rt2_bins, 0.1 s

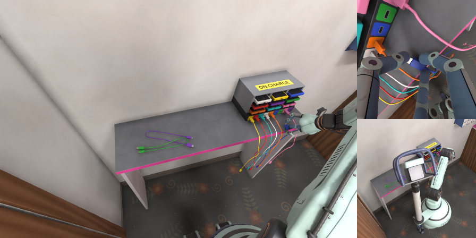R 383 -486 874, 57 5 -82, -81 -6 -58, 28, tips 0 -21 147, 12 7 146, -16 27 149. Base. Head -15 50. Camera 45 190 1524, 62 -17 -77, -26 -97 0

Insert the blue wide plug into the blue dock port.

0 126 128 128 129 117 128 232 128 128 128 128 128 128 128 128 128 128 128 128 128 128
